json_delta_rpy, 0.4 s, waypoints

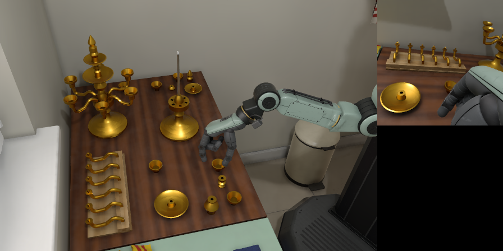R 576 -313 124, 31 22 -92, 61 -79 1, 30, tips 19 22 149, 19 90 151, 8 53 89, -13 49 79. Base. Camera 1131 273 1009, -45 -58 -68, -80 60 0

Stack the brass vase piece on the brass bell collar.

{"arm": {"position": {"x": 78.3, "y": 82.7, "z": -32.9}, "rotation": {"roll": -0.5, "pitch": 0.0, "yaw": -1.9}, "thumb": {"thumb_x": -0.2, "thumb_y": 0.1, "thumb_z": 0.0}, "index": {"index_x": 0.0, "index_y": 0.0, "index_z": -1.0}, "middle": {"middle_x": 0.0, "middle_y": 0.1, "middle_z": 0.2}, "ring": {"ring_x": 0.0, "ring_y": 0.0, "ring_z": -0.7}}}
